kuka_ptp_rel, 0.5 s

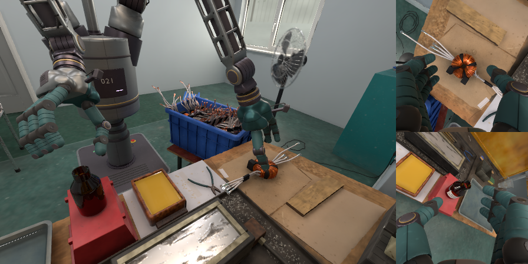R joints -2 54 -4 141 20 -69 27, 642 -197 255, 76 -15 -63, 34 -74 58, 114, tips 0 -72 232, 37 70 234, 0 70 234, -37 70 234. L joints -11 72 -42 86 3 4 119, 833 439 122, 33 34 -88, 55 -83 -11, 148, tips 0 89 232, 37 -87 235, 0 -87 235, -37 -87 235. Torso joints 139. Camera 1150 -168 558, -69 52 -51, 57 82 6

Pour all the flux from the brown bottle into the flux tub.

R: PTP_REL {A1 5.97, A2 9.73, A3 5.26, A4 -1.30, A5 -1.72, A6 -16.58, A7 17.45}
R: GRIP(114.7)
L: GRIP(148.0)
